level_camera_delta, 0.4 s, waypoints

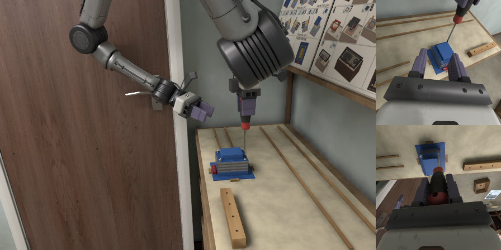R 159 259 814, 1 100 0, 12 0 -99, 33. L 46 304 931, 82 36 -44, -47 0 -88, 45. Base. Camera 489, -2 34 94, 100 5 0

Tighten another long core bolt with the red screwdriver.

R500501500501566501467 L500500500 B500500500
